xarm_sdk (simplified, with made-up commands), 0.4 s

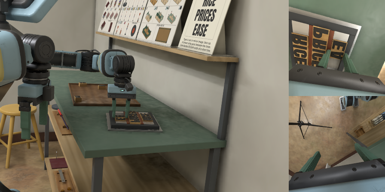R 380 -304 118, 0 0 -100, 0 100 0, 110. L 557 157 40, 0 0 -100, -98 -19 0, 41. Base. Camera 686 -1119 410, -3 98 -22, 100 5 8
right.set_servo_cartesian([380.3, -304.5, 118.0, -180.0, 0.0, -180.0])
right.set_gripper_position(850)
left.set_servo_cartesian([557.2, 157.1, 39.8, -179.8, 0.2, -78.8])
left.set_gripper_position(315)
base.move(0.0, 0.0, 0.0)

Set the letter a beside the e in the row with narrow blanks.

right.set_servo_cartesian([380.2, -304.7, 117.7, -180.0, 0.0, -180.0])
left.set_servo_cartesian([557.3, 157.3, 38.3, -179.8, 0.1, -78.7])
left.set_gripper_position(431)
base.move(0.1, 0.2, 0.0)
